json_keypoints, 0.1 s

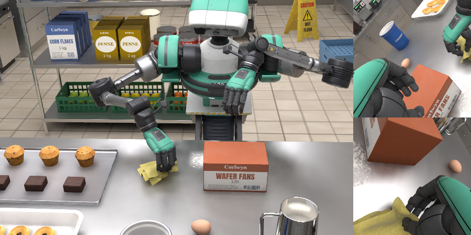R 530 -179 40, 0 -1 -100, 65 76 -1, 6, tips 16 37 123, 21 58 124, 4 59 125, -13 55 122, -28 56 110. L 455 41 215, 11 -8 -99, -85 50 -14, 24, tips 15 -27 124, 21 -66 125, 4 -67 125, -13 -67 122, -28 -69 109. Camera 1702 -12 872, -87 -9 -48, -8 100 -4
{"right": {"points": [529.5, -177.7, 160.1, 521.0, -188.7, 40.2, 538.2, -168.5, 40.1], "thumb": [16.0, 37.1, 123.4], "index": [21.0, 58.2, 124.5], "middle": [4.0, 58.9, 125.2], "ring": [-12.6, 54.6, 122.0], "little": [-27.7, 56.2, 109.6]}, "left": {"points": [441.2, 50.2, 334.2, 436.0, 52.0, 212.3, 473.7, 29.7, 218.4], "thumb": [15.1, -27.0, 124.1], "index": [21.3, -66.1, 124.9], "middle": [3.5, -66.5, 125.0], "ring": [-12.5, -66.9, 121.7], "little": [-27.9, -69.2, 109.4]}}

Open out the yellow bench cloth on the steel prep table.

{"right": {"points": [529.7, -177.8, 177.5, 523.2, -186.4, 57.5, 536.2, -171.2, 57.4], "thumb": [15.7, 41.0, 121.4], "index": [20.9, 56.0, 123.8], "middle": [4.0, 56.3, 124.2], "ring": [-12.6, 54.2, 122.0]}, "left": {"points": [441.2, 50.2, 334.1, 436.0, 52.1, 212.2, 473.8, 29.7, 218.3], "ring": [-12.5, -67.3, 122.0], "little": [-27.9, -69.3, 109.3]}}
